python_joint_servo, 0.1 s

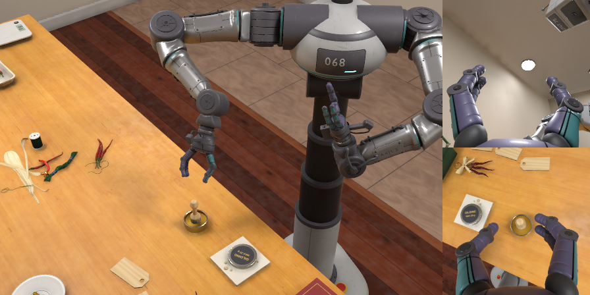R joints 115 81 40 127 33 56 1, 341 -319 149, 62 -19 -76, -36 -93 -6, 41, tips 0 -26 96, 8 26 97, -8 26 97. L joints 73 14 72 86 -112 93 103, 308 -33 359, -3 -35 94, -100 4 -1, 69, tips 0 41 96, 8 -40 97, -8 -40 97. Torso joints 484. Camera 1211 -114 994, -75 -12 -65, -13 99 -4
right.servo_j([2.013, 1.407, 0.690, 2.217, 0.576, 0.984, 0.021])
right.gripper.move(0.041)
right.move_thumb(0.000, -0.026, 0.096)
right.move_index(0.008, 0.026, 0.097)
right.move_middle(-0.008, 0.026, 0.097)
left.servo_j([1.280, 0.246, 1.254, 1.508, -1.947, 1.620, 1.792])
left.gripper.move(0.069)
left.move_thumb(0.000, 0.041, 0.096)
left.move_index(0.008, -0.040, 0.097)
left.move_middle(-0.008, -0.040, 0.097)
torso.move(0.484)

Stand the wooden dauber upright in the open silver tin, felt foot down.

right.servo_j([2.120, 1.462, 0.725, 2.264, 0.704, 1.062, -0.103])
right.gripper.move(0.042)
right.move_middle(-0.008, 0.027, 0.097)
left.gripper.move(0.070)
left.move_thumb(0.000, 0.041, 0.095)
